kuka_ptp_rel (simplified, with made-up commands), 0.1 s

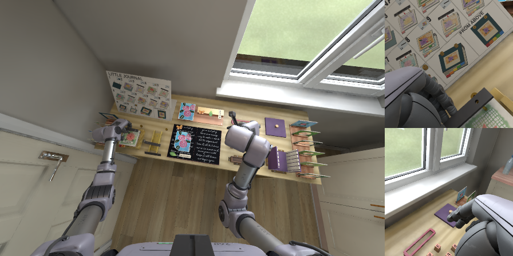R joints 4 -11 138 138 102 -118, 455 -232 1152, 42 8 -90, 18 -98 0, 96, tips 15 -12 123, 26 105 124, 5 106 125, -16 106 122, -40 102 103. L joints 13 23 69 37 -47 -29, 537 448 887, 4 6 -100, -97 23 -2, 15, tips 15 -31 124, 22 -62 125, 5 -60 125, -12 -42 56, -28 -40 51. Torso joints 715. Base. Camera 216 0 1722, 37 0 -93, 1 -100 0

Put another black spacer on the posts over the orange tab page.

L: PTP_REL {A1 0.10, A2 -0.09, A3 -0.30, A4 0.03, A5 0.16, A6 -0.17}
L: GRIP(0.3)
